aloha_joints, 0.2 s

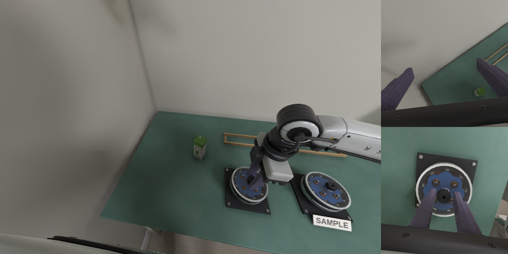R joints 84 46 -88 123 -95 91 167, 367 -165 89, 0 0 -100, -100 1 0, 35. L joints 151 -16 127 45 -110 -93 137, 586 183 602, 57 -31 -76, -48 -88 0, 128. Torso joints 396. Base. Camera 151 13 518, 71 11 -70, 16 -99 0
[2.633, -0.276, 2.213, 0.789, -1.919, -1.630, 2.389, 1.00, 1.465, 0.807, -1.532, 2.145, -1.653, 1.582, 2.918, 0.27, 0.396, 0.000, 0.000, 0.000]

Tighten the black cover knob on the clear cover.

[2.633, -0.276, 2.213, 0.789, -1.919, -1.631, 2.389, 1.00, 1.466, 0.806, -1.532, 2.142, -1.653, 1.581, 2.716, 0.32, 0.396, 0.000, 0.000, 0.000]
